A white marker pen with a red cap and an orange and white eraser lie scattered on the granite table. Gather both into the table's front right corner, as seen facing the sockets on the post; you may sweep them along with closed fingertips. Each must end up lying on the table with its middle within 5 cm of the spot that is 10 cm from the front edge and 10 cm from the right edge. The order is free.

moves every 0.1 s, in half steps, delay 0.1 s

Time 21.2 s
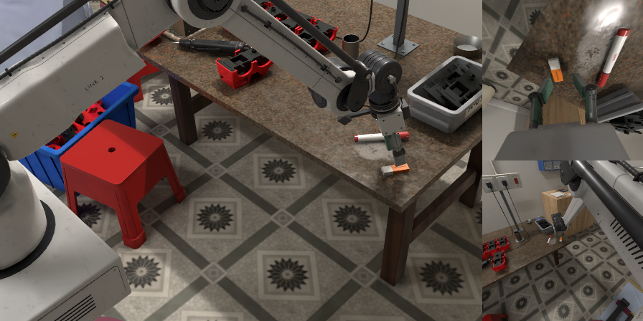C542 R574743519525597503487500599047e477607469

R484500609500512504500
R485506599500512504500
R487510583500512504500
R490508563500512504500
R492508545500510502500
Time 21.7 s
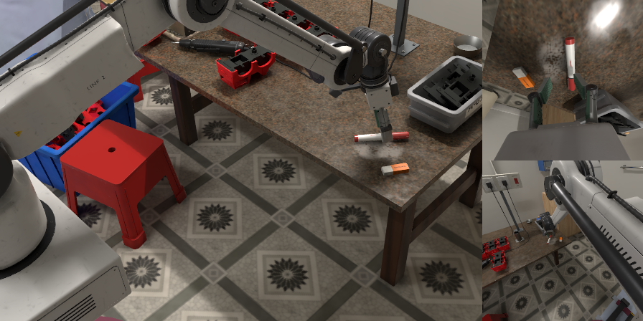C542 R571743538522597501494500600047e473614479

R496504526
hold
hold
hold
R502512498
R504522498
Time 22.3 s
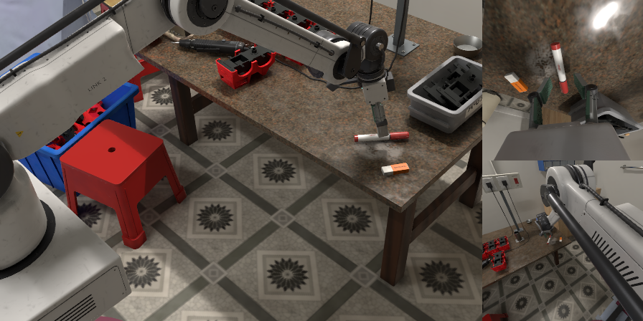C542 R570744544522598500499500600047e472617482

R504534498
R502536498
R500530498
R500522500
hold
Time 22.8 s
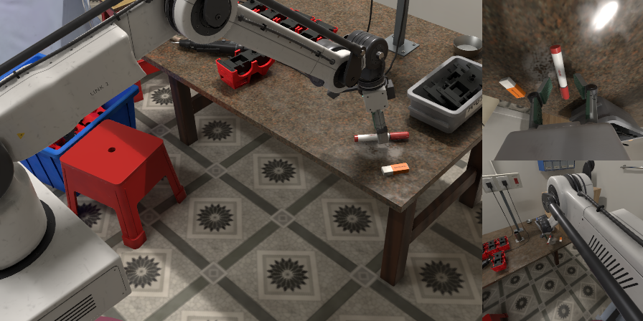C542 R570750543522598500499500600047e473622482

hold
hold
R500500500500502502460
R500500500500502502460
R500500500500500500460
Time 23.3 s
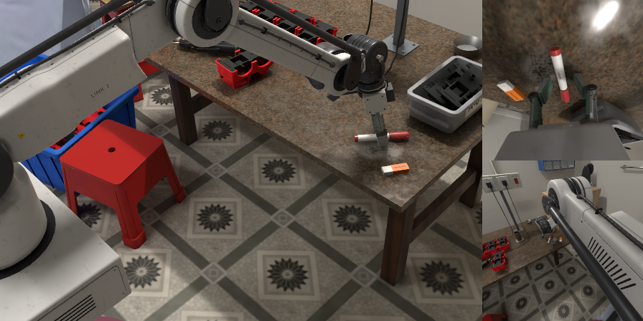C542 R570751543521598500499500600045e474624483

R500500500500500500460
hold
hold
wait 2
R500496500
R500488500
